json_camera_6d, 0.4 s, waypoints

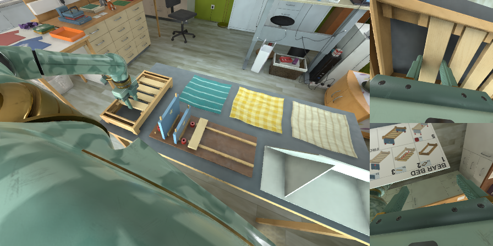R 605 72 143, 10 79 60, 93 14 -34, 110. L -259 -100 655, -1 55 84, 40 -77 50, 39. Base. Head 37 56. Camera 544, 0 -56 -83
{"right": {"position": [0.605, 0.072, 0.143], "rotation": [0.355, -0.592, 0.723, 0.929, 0.141, -0.341], "gripper": 0.110}, "left": {"position": [-0.259, -0.100, 0.655], "rotation": [-0.918, -0.335, 0.212, 0.396, -0.767, 0.505], "gripper": 0.039}, "base": [0.000, 0.000, 0.000], "head": [0.649, 0.981]}

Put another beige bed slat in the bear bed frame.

{"right": {"position": [0.604, 0.072, 0.143], "rotation": [0.355, -0.592, 0.723, 0.929, 0.141, -0.341], "gripper": 0.110}, "left": {"position": [-0.260, -0.096, 0.662], "rotation": [-0.919, -0.327, 0.221, 0.394, -0.768, 0.504], "gripper": 0.029}, "base": [0.000, 0.000, 0.000], "head": [0.649, 0.981]}
